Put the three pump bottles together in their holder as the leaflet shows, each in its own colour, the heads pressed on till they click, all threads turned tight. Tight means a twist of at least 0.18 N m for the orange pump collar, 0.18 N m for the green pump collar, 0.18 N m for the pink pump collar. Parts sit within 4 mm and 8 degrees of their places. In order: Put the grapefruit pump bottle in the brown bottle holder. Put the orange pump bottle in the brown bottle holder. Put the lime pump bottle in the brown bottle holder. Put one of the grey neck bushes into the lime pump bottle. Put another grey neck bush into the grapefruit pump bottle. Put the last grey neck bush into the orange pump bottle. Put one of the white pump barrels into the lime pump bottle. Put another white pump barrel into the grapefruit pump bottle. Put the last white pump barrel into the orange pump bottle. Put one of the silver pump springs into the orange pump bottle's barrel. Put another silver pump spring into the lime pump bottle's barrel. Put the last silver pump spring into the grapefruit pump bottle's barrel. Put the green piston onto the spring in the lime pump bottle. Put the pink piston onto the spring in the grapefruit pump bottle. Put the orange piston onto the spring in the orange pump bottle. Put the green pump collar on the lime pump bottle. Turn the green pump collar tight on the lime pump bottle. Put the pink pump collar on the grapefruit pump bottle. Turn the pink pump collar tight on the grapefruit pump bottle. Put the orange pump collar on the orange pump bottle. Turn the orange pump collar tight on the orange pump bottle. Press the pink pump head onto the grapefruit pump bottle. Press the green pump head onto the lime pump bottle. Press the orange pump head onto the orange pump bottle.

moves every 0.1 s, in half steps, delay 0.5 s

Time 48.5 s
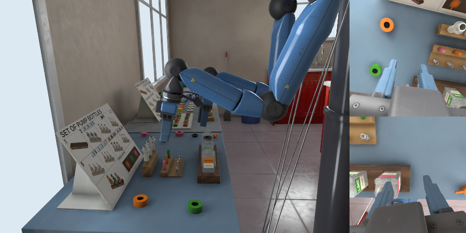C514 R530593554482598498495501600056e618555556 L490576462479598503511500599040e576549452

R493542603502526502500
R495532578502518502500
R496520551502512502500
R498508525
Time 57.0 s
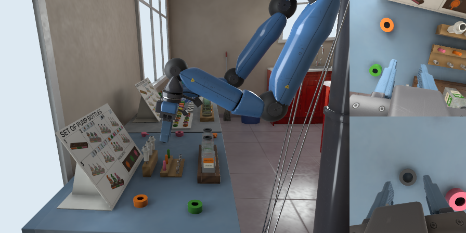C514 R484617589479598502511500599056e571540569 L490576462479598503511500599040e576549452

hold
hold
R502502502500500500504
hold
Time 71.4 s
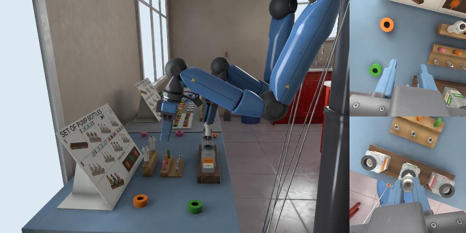C514 R532579512476596489460500592019e611555551 L490576462479598502511500599040e576549453

R502510500
R500510500
R500510500
R500510500
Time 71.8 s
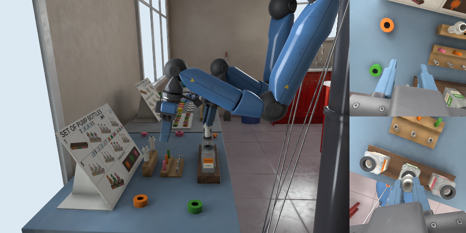C514 R532581512476597490460499592019e611555551 L490576462479598503511500599040e576549453

R500510500
R502510502
R502510502
R500510500
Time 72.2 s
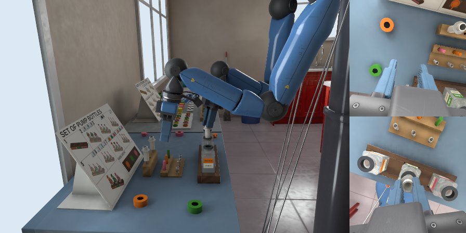C514 R532583511476597490460500592019e612555552 L490576462479598503511500599040e576549452

R500510500
R500510500
R500510500
R500508500
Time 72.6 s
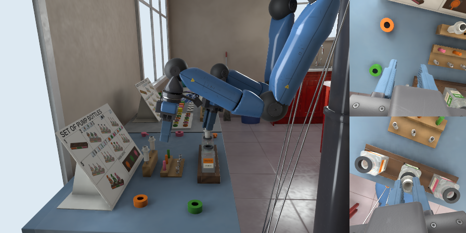C514 R532585512476597490460500592019e613555552 L490576462479598503511500599040e576549452

R500510500
R500510500
R500510500
R500510500
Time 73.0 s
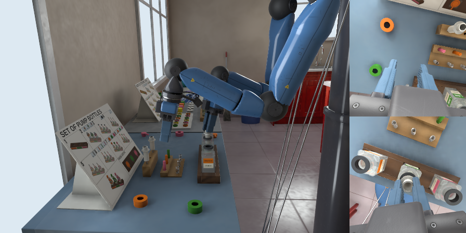C514 R532588512476597490460500592019e613555553 L490576462479598503511500599040e576549452

R500510500500500500512
hold
hold
R502502500
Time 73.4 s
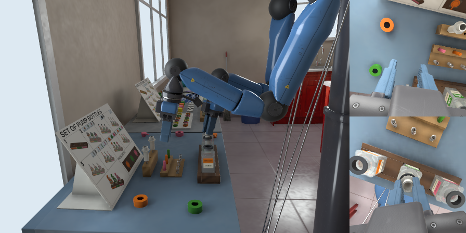C514 R532590512476597490460500592019e614555553 L490576462479598503511500599040e576549452

hold
hold
hold
hold
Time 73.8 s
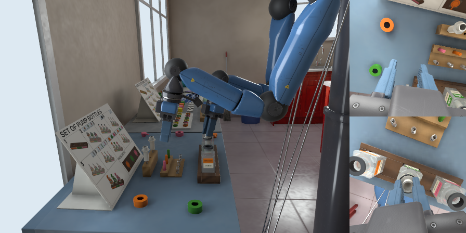C514 R532592512476597490460500592019e614555553 L490576462479598503511500599040e576549452

R498488500
R492476501500502500509
R471468507500504502500
R447466513498506502500
R422478519498510502500
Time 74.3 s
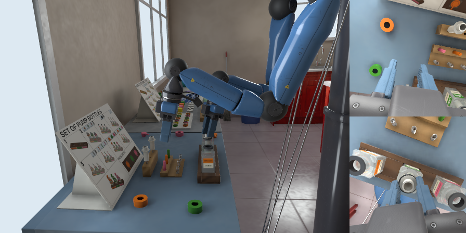C514 R532592512476597490460500592031e614555553 L490576462479598503511500599040e576549452

R398492523499514504500
R389502527499514504500
R387506527499514504500
R387506527499514506500
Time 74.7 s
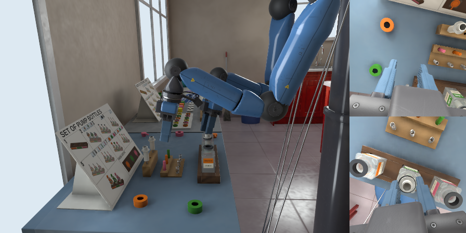C514 R527587513475596490462499592031e609554551 L490576462479598503511500599040e576549452

R389504527499514506500
R395504526499514506500
R405504524499514506500
R428504518499510504500
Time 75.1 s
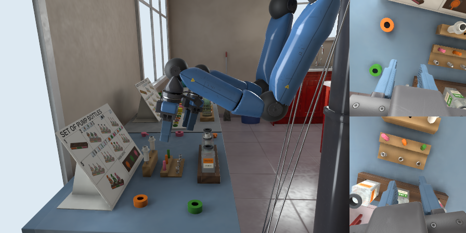C514 R505585518472596492471500596040e592550547 L490576462479598503511500599040e576549452

R455502510501506504500
R478500504
hold
hold
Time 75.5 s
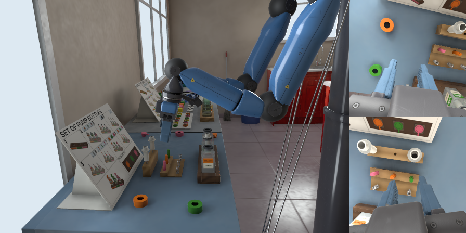C514 R484587523469595494480500598040e578545546 L490576462479598502511500599040e576549453

hold
R502508500
R500520500
R500534498502500500500
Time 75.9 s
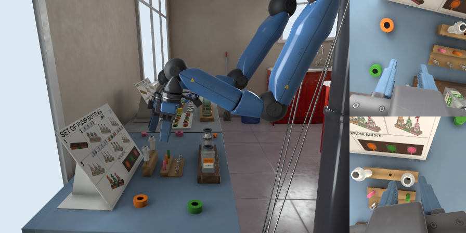C514 R472587526466594495485500599040e570539545 L490576462479598503511500599040e576549453

R499540496504500499469
R501534496
R502522498502500500500
R502512500
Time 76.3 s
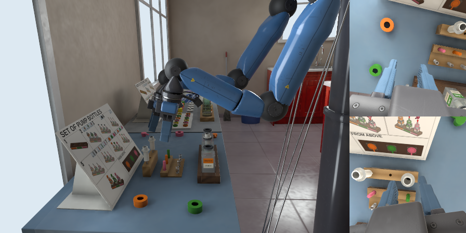C514 R472589526466594495485499599040e570540545 L490576462479598503511500599040e576549452

hold
hold
hold
hold
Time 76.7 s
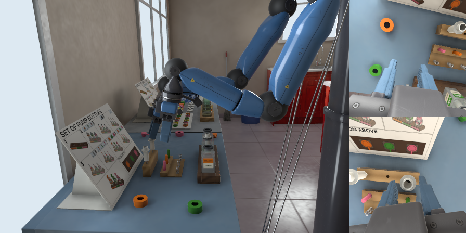C514 R472596525466594497485498599040e570539545 L490576462479598503511500599040e576549452

hold
R500488500
R500476500
R500460500
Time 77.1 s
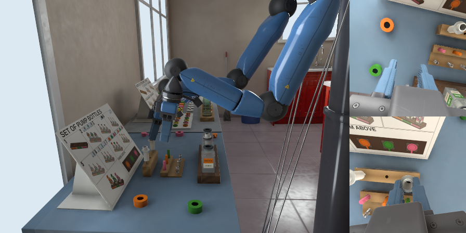C514 R472597525467594498485497599019e570539544 L490576462479598503511500599040e576549452

R502444502
R506436501
R512436502
R536440506
R565448513
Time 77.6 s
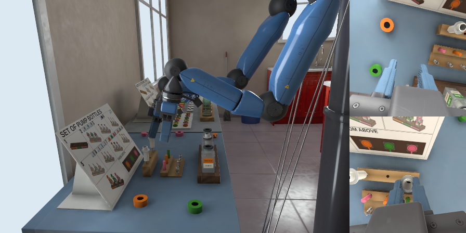C514 R472592525467594498485497599019e570539544 L490576462479598503511500599040e576549452

R590454519498500500500
R609454522
R615456523
R615458523498500500500
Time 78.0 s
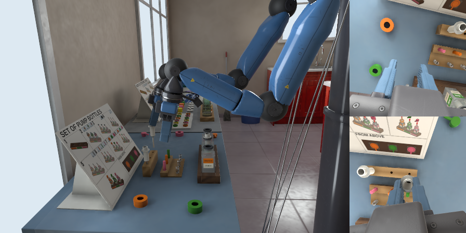C514 R475580526466594497485497599019e570539545 L490576462479598503511500599040e576549452

R613462522498500502500
R611464522497500507500
R611468522496500513500
R605476521494500515500
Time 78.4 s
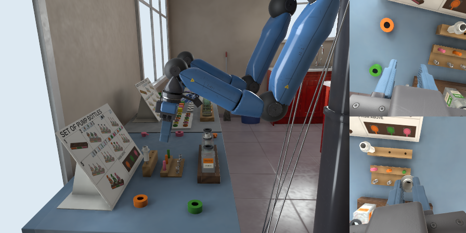C514 R499568530466594496485498599019e588549549 L490576462479598503511500599040e576549453

R580502515497500507500
R552534510501500494500
R519570503504500485500
R496592499503500483500
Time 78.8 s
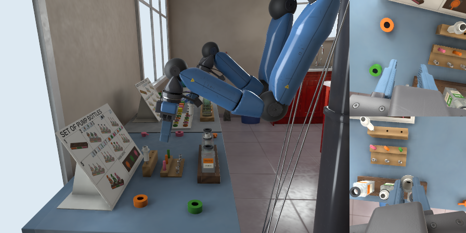C514 R523559535460591494485500599019e609555553 L490576462479598503511500599040e576549453

R494578499502500489500
R500552500501500496500
R504524501
hold
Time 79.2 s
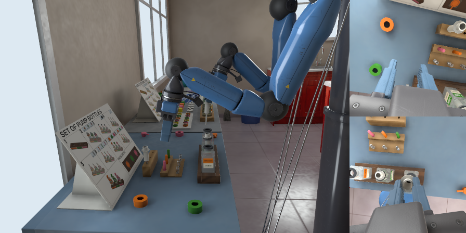C514 R536566538461592494485500599019e624555557 L491575462479598503511500599040e576549453

R502498500
hold
hold
hold
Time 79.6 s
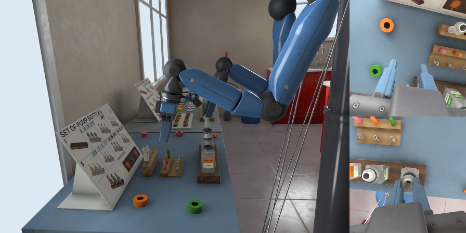C514 R535579538466594495485500599019e626555558 L490576462479598503511500599040e576549453

R498498500
hold
hold
hold
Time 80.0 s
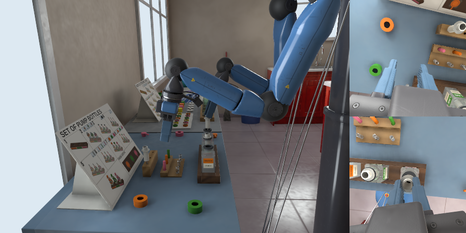C514 R535579538466594495485500599019e627555558 L490576462479598503511500599040e576549453

hold
hold
R500502500
R500506500
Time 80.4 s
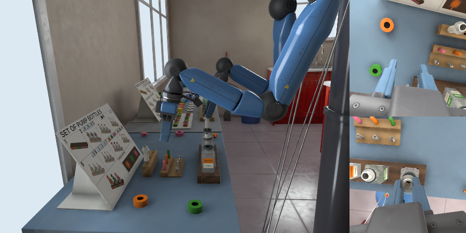C514 R535579538466594495485500599019e626555557 L490576462479598503511500599040e576549452

R502508500498500500500
R502510500
R500510500
R500510500
R500510500
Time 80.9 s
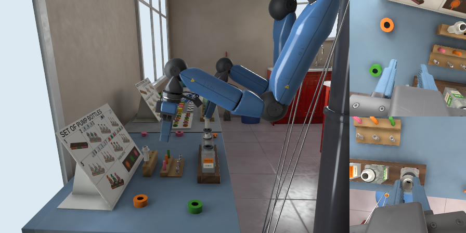C514 R535579538466594495485500599019e626555558 L490576462479598503511500599040e576549452

R500510500
R500510500
R502510500
R502512500
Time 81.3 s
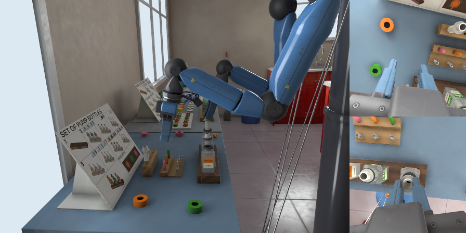C514 R535581538466594494485501599019e627555558 L490576462479598503511500599040e576549452

R500512500
R500510500
R500508500
R500510500
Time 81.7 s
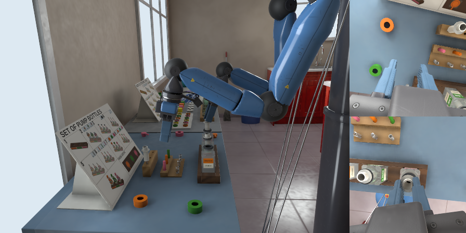C514 R535584538466594494485501599019e629555558 L490576462479598503511500599040e576549452

R500510500
R500510500
R500510500
R500510500
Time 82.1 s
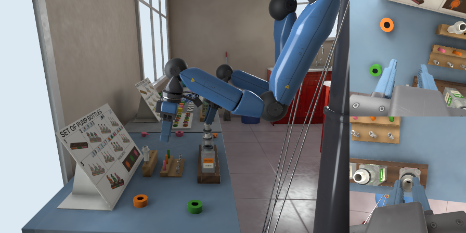C514 R535587538466594494485501599019e629555558 L490576462479598503511500599040e576549452

R502510500
R502510500
R500510500
R500508500500500500512
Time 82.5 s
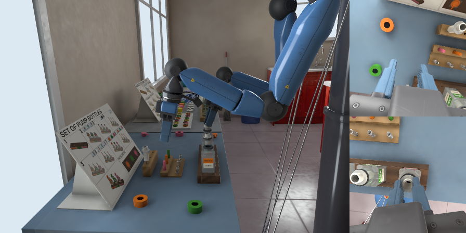C514 R535589538466594494485501599019e630555558 L490576462479598503511500599040e576549452

hold
hold
hold
hold
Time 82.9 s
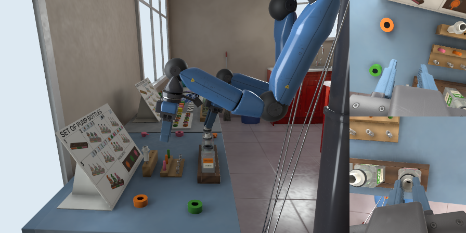C514 R535592538466594494485501599019e631555558 L490576462479598503511500599040e576549452

hold
hold
hold
R502500500
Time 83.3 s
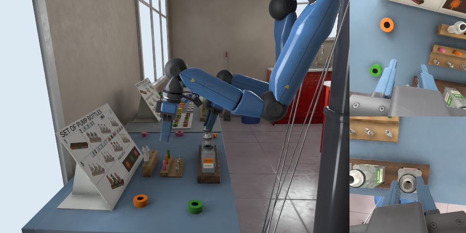C514 R535592538466594494485501599031e631555559 L490576462479598503511500599040e576549452

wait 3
R500486502 L492504513500502502500
R499474506500500498500 L483508529501506504500
R490468524499504496500 L468516550501512506500
R479470546499508494535 L457524568503516508500
R467490572496514490500 L449528582504518510500
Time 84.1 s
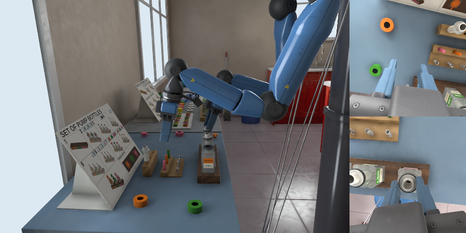C514 R535592537466594494485501599031e631555559 L490576462479598503511500599040e576549452

R461516592496518487500 L444528588504520510500
R458534598498520486500 L446528588502520510500
R458542600500520486500 L450524579502516510500
R458544602500520486500 L465518557502512510500
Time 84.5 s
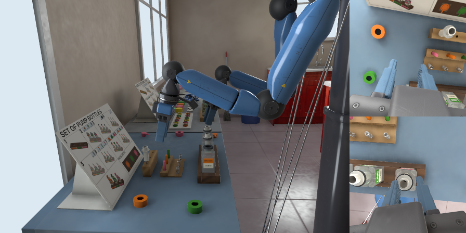C514 R533586543468595495488502599031e627555557 L484579472476597506519499598040e572548456

R456542603500520486500 L479510534501508506500
R458542600500520488500 L490504516503504504500
R458544600502520488500
R456544603502520486500
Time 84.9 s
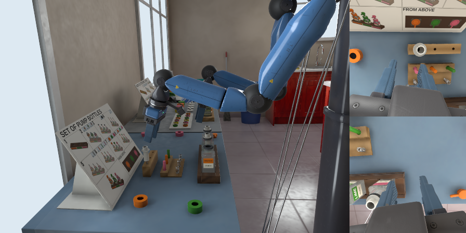C514 R524592564478597496503505600058e614555557 L472586491470595511533500595040e565543462

R456542601502520488500
R459542596502518488500
R462538587502518489500
R470526566503514493500
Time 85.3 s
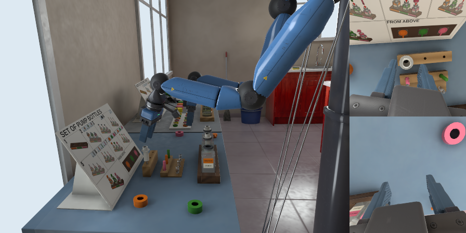C514 R516601584487599497517505598066e602553561 L469587496468594513536500593040e563542464

R483516541503508495500
R493508519
hold
hold
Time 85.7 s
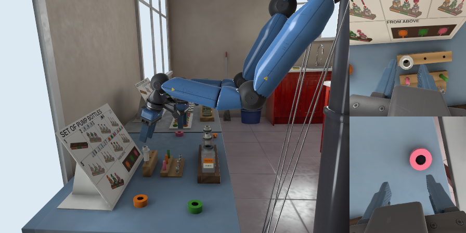C514 R507610606497600498531503595066e583546572 L469587496468594513536500593040e563542464

hold
hold
hold
hold
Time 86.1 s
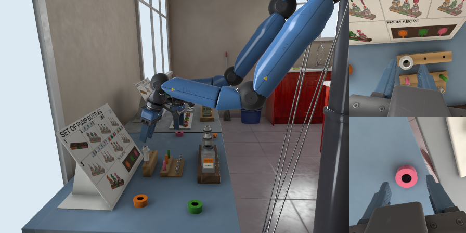C514 R503613614500600500536500593066e574539579 L469587496468594513536500593040e563542464

R498500500
hold
R500500500
hold
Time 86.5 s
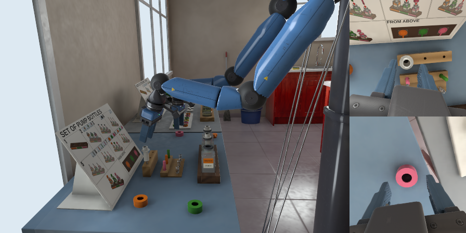C514 R503613614500600500536500593066e574539579 L469587496468594513536500593040e563542464

hold
L500508500500500498500
L498518500
L496532501500500498500
L496540501500500498469
L498534500500500498500
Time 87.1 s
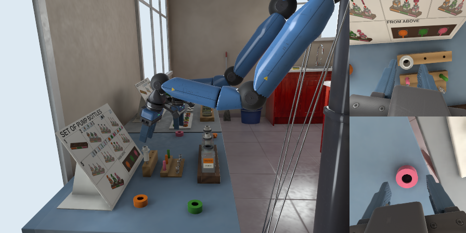C514 R503614614500600500536500593066e574539579 L469587496468594513536500593040e563542464

L498522500500500498500
L500510500
hold
hold
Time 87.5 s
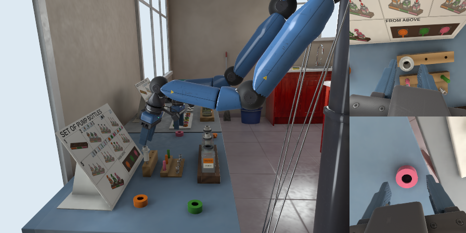C514 R503614614500600500536500593066e574539579 L468593496470594513536499593040e562541464

hold
hold
L500490500
L500478500
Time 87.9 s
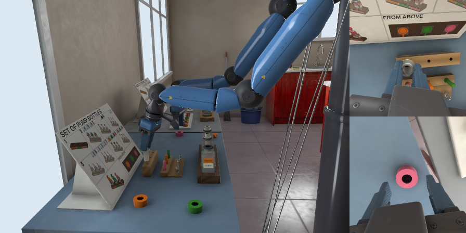C514 R503614614500600500536500593066e574539579 L468597496471595512536499593020e561541464

L500462500
L502448500
L506440499
L512438498
